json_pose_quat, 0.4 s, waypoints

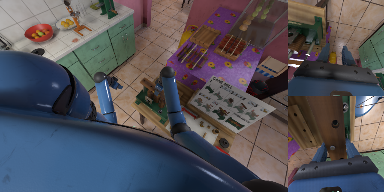R 492 86 1042, 2 10 -99, -97 26 1, 58. L 421 396 1014, 41 -11 -90, 26 97 0, 41. Base. Camera 88 26 1731, 41 19 -89, 41 -91 0
{"right": {"position": [0.492, 0.086, 1.042], "rotation": [0.038, -0.609, 0.792, 0.035], "gripper": 0.058}, "left": {"position": [0.421, 0.396, 1.014], "rotation": [0.217, 0.126, 0.967, -0.030], "gripper": 0.041}, "base": [0.000, 0.000, 0.000]}

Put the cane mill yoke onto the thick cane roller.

{"right": {"position": [0.492, 0.086, 1.032], "gripper": 0.044}}
